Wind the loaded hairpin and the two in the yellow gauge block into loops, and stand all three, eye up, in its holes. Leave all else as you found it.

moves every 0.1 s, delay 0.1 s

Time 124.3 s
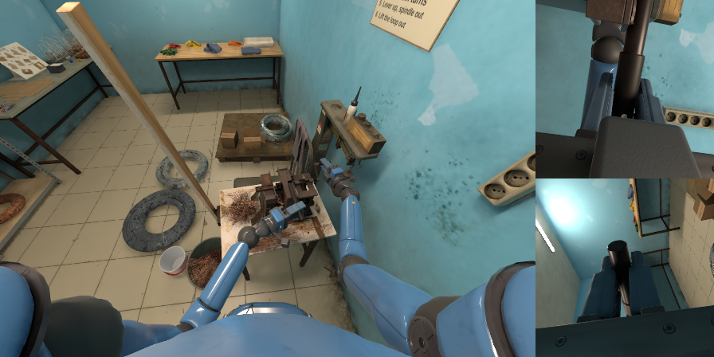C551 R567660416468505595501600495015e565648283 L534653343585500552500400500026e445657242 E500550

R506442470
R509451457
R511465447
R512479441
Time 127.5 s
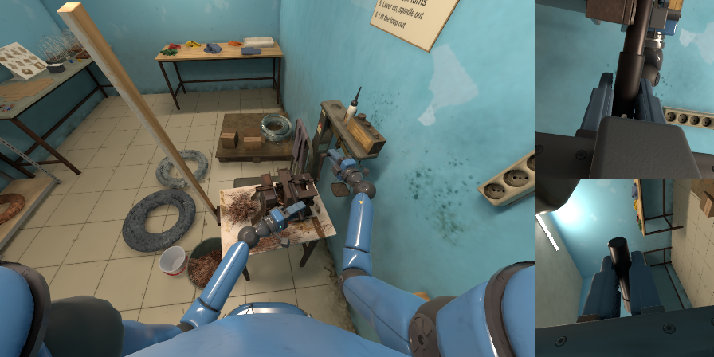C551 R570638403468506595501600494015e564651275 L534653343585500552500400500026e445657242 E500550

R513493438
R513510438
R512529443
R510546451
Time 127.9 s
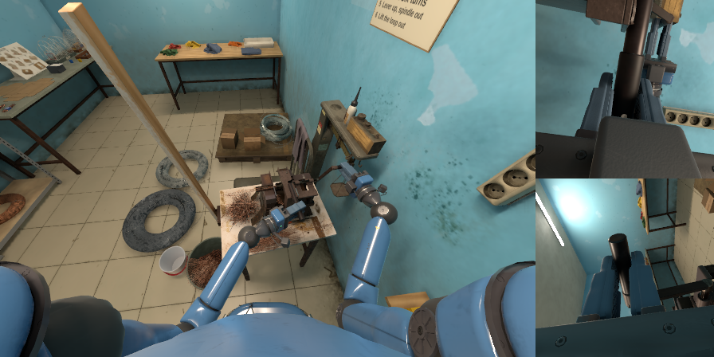C550 R576636378468503595501600497015e560656257 L534653343585500553500400500026e445657243 E500550

R507562466
R504572483
R500575504
R497571521
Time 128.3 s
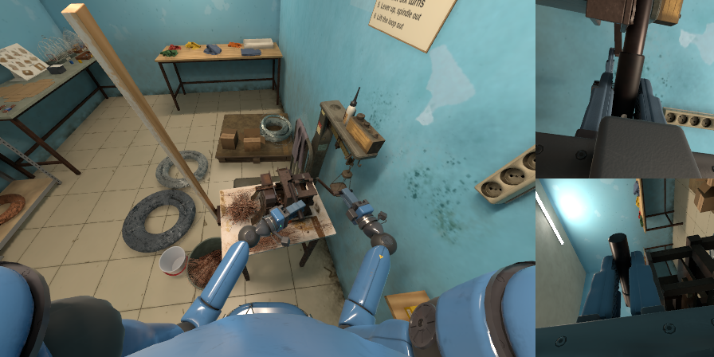C550 R578659364468503595501600498015e552657244 L533653345585500553500400499026e446657244 E500550

R494562537
R491551548
R489535558
R488521563
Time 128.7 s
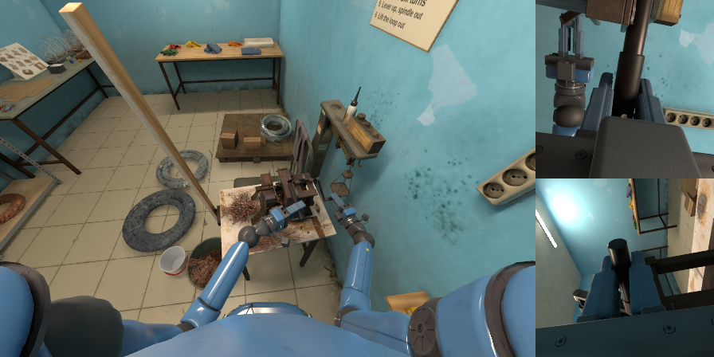C550 R575682378468503595501600497015e558657252 L534653344585500553500400499026e445657243 E500550

R487502566
R488485565
R489467558
R491453547
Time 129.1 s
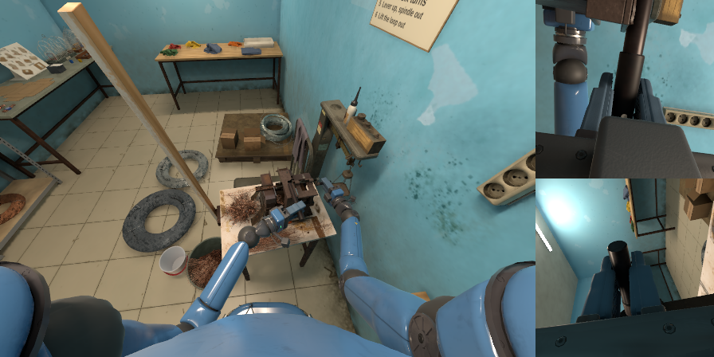C550 R570682404468505595501600495015e564652275 L533653343585500553500400499026e445657242 E500550

R494441531
R497436515
R501434497
R504437480
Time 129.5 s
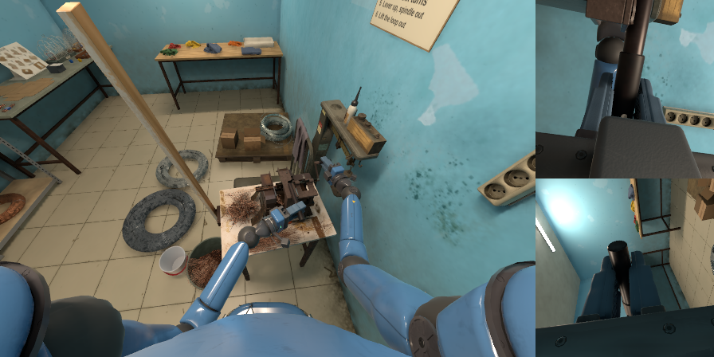C551 R567657416468505595501600495015e565648283 L534653343585500552500400500026e445657242 E500550

R507445465
R510455453
R512470444
R512484439
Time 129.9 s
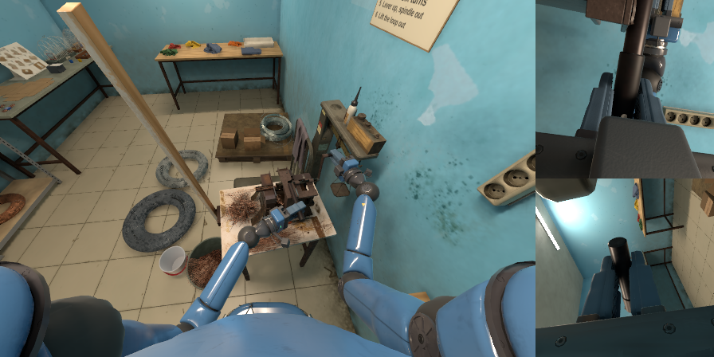C551 R571636400468505595501600495015e564652273 L534653343585500552500400500026e445657242 E500550

R512502441
R510514449
R506515469
hold
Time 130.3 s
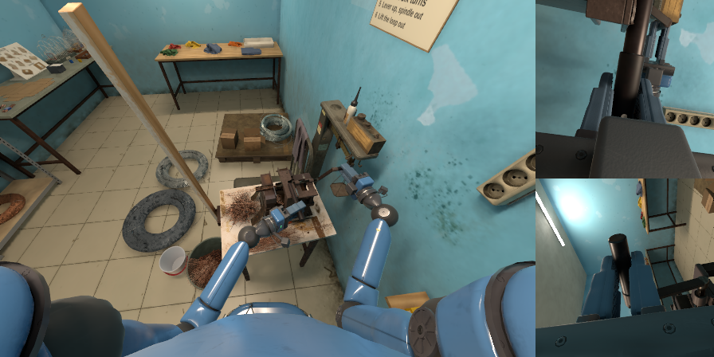C550 R576636378468503595501600497015e559656256 L534653344585500553500400500026e445657243 E500550

hold
hold
R504519485
R506535470
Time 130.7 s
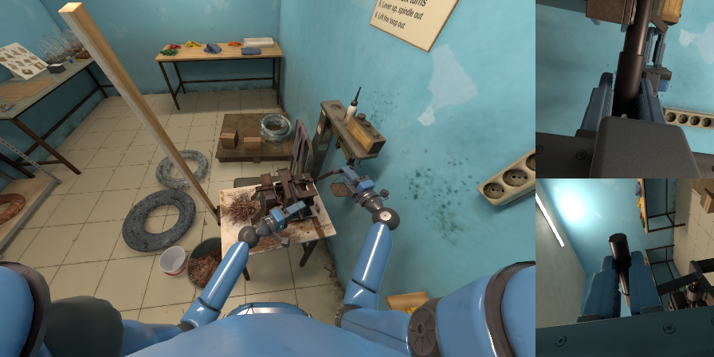C550 R576637376468503595501600497015e558657253 L534653343585500553500400500026e445657243 E500550

R507554470
R505567481
R501574499
R498574517
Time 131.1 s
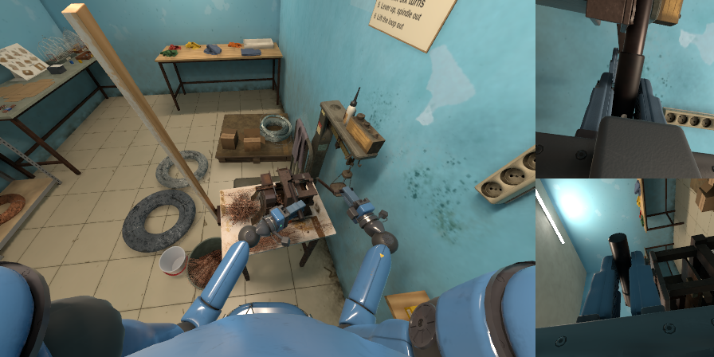C550 R579657364468502595501600498015e552657244 L534653345585500553500400499026e446657245 E500550

R494565534
R492553546
R489538555
R488525562
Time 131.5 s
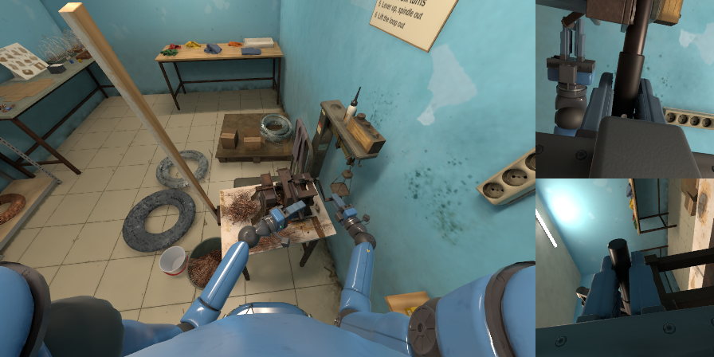C550 R576681377468503595501600497015e557657251 L533653344585500553500400499026e445657243 E500550

R487507566
R487489565
R488470559
R490455550
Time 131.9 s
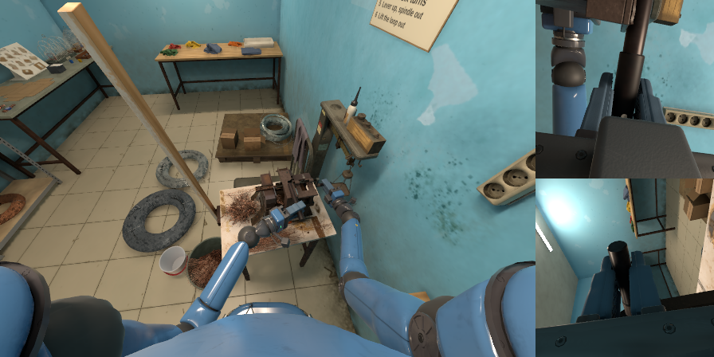C550 R570683403468505595501600495015e564652274 L533653343585500553500400499026e445657242 E500550

R493442535
R496436519
R500433501
R503436484
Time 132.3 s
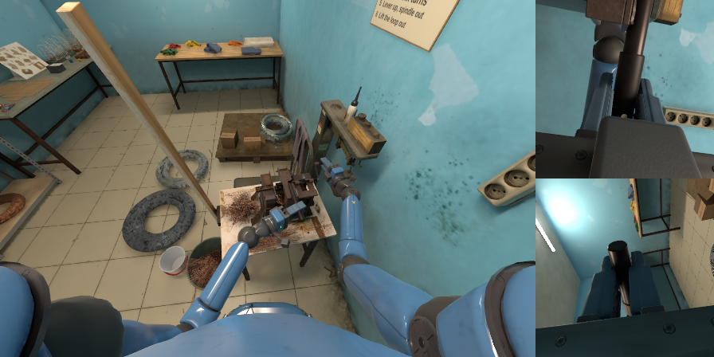C551 R567659416468505595501600495015e565648283 L534653343585500552500400500026e445657242 E500550

R507443468
R509453456
R511467446
R512480439
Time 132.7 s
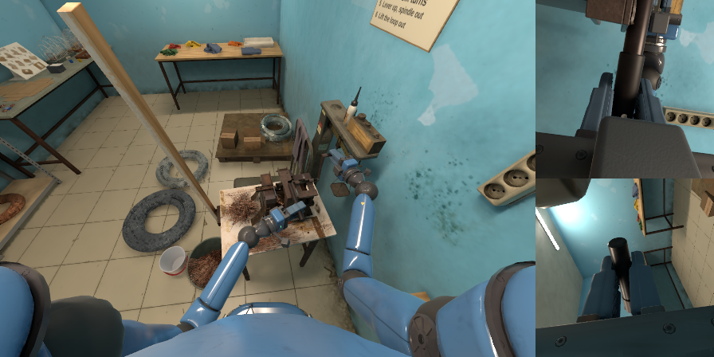C551 R570637401468505595501600495015e564652274 L534653343585500552500400500026e445657242 E500550

R513499437
R513516438
R511535445
R509550455
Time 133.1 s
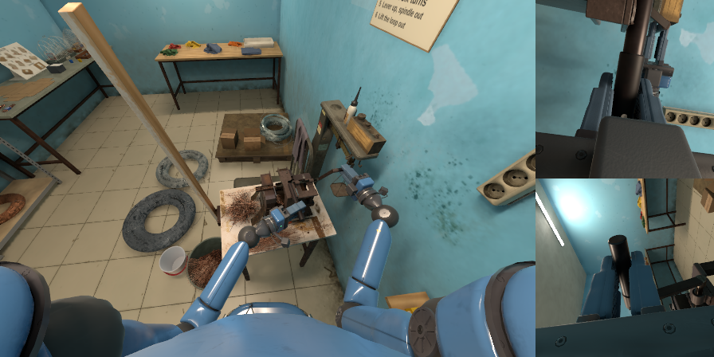C550 R576637375468503595501600497015e559657255 L534653343585500553500400500026e445657243 E500550

R506562473
R503567490
R499569507
R496565522
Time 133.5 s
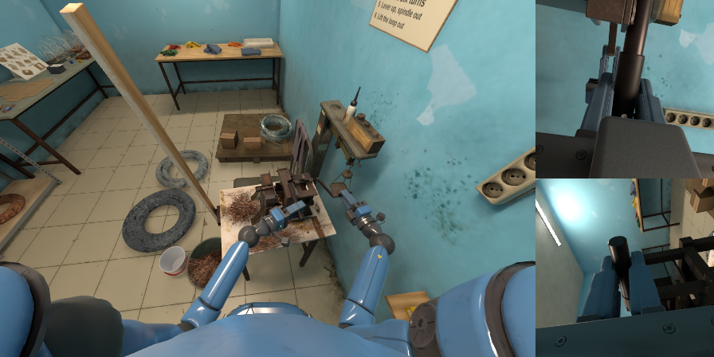C550 R578662365468504595501600497015e552657243 L534653344585500553500400500026e445657244 E500550

R493556537
R491545548
R489529556
R488514561
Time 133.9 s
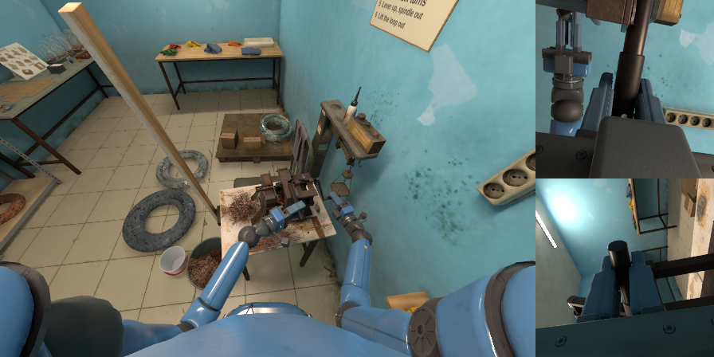C550 R575684381468504595501600497015e559657255 L534653343585500553500400500026e445657243 E500550

R488495561
R489479558
R490462550
R493450539
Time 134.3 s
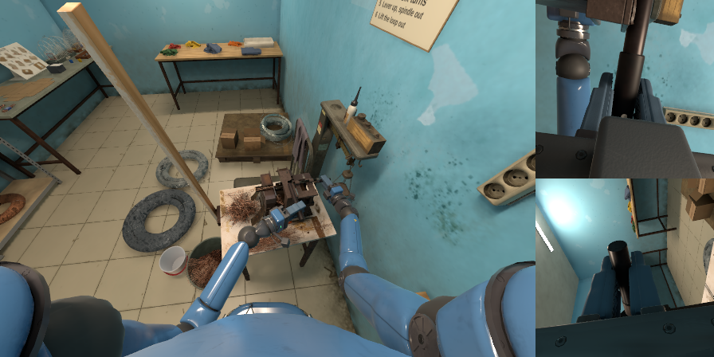C551 R569680407468505595501600495015e565651277 L534653343585500553500400500026e445657242 E500550

R496441523
R499437508
R502437490
R505441476
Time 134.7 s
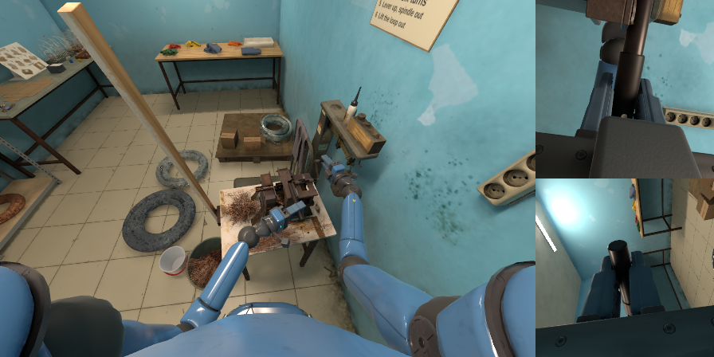C550 R567654415468505595501600496015e565648283 L534653343585500553500400500026e445657242 E500550

R508451461
R511461450
R512477443
R512491441
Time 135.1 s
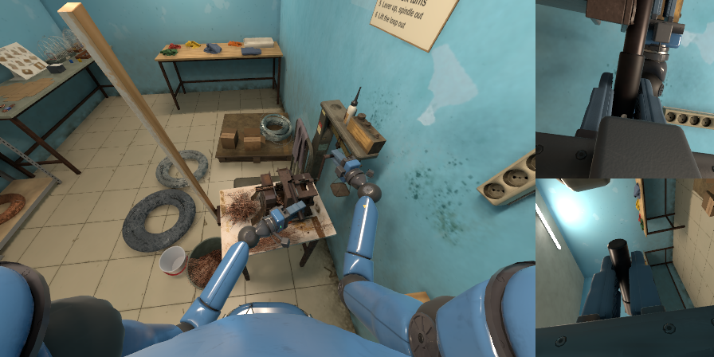C550 R571635397468505595501600495015e563653272 L534653343585500553500400500026e445657242 E500550

R510503452
R507509467
R504508483
R502504494
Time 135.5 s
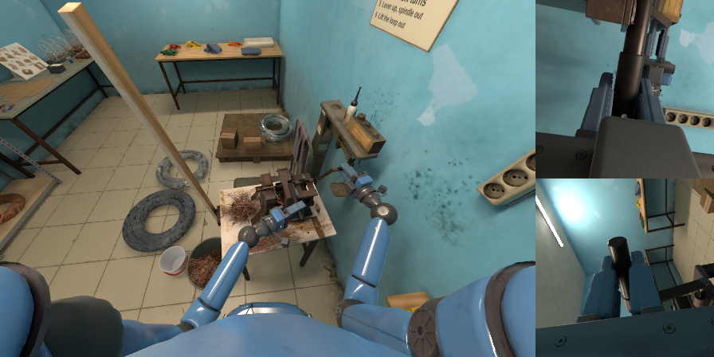C550 R575636379468504595501600496015e559656256 L534653343585500553500400500026e445657243 E500550

hold
hold
L500490502494500499500
L500478504488500498500
